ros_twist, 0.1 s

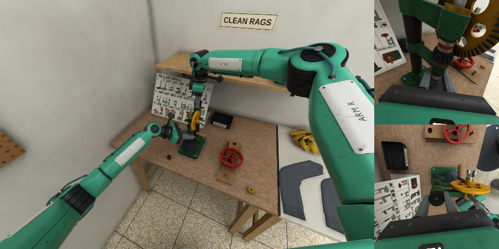R 746 -115 281, 0 0 -100, -96 29 0, 37. L 668 -73 134, 18 -89 -41, -98 -20 0, 27. Head -5 42. Camera 140 -8 692, 74 -6 -67, -9 -100 0

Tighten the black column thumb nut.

right_twist: {linear: {x: 0.000, y: -0.001, z: 0.000}, angular: {x: 0.00, y: 0.00, z: 0.00}}
right_gripper: {position: 0.052}
left_twist: {linear: {x: 0.000, y: -0.001, z: 0.000}, angular: {x: 0.00, y: 0.00, z: 0.00}}
left_gripper: {position: 0.000}
head: {pan: 0.00, tilt: 0.00}
